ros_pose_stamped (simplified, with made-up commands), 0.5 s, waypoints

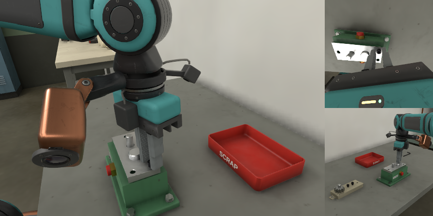R 414 -359 91, 0 0 -100, 15 -99 0, 19. Camera 279 -635 323, 47 78 -42, 84 -54 -7
pose: {position: {x: 0.4144, y: -0.3586, z: 0.0906}, orientation: {x: -0.997, y: -0.077, z: -0.001, w: 0.000}}
gripper: {position: 0.0188}

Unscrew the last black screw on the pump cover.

pose: {position: {x: 0.4143, y: -0.3588, z: 0.0911}, orientation: {x: -1.000, y: -0.017, z: 0.000, w: 0.001}}
gripper: {position: 0.0000}
